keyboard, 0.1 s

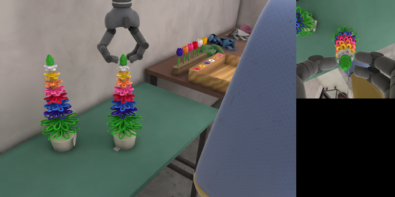R -74 322 830, 1 100 0, 92 -1 38, 32, tips 0 -28 159, 15 26 160, -15 26 160. Camera 674, 1 49 87, 100 -3 0

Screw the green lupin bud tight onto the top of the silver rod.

> q11
